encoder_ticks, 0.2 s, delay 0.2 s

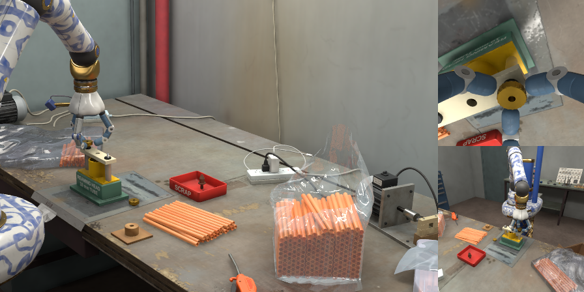R joints -19 34 16 95 -12 53 6, 483 251 121, 0 -1 -100, 83 56 0, 30, tips 0 -23 132, 20 12 133, -20 11 133. Torso joints 479. Base. Camera -387 -1312 718, 61 72 -32, 77 -64 2
1833,2435,2233,3125,1917,2653,2111,30,0,-23,132,20,12,133,-20,11,133,479,0,0,2048

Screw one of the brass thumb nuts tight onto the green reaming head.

1933,2458,2373,3124,1820,2671,1572,31,0,-23,133,20,11,132,-20,11,133,479,0,0,2048
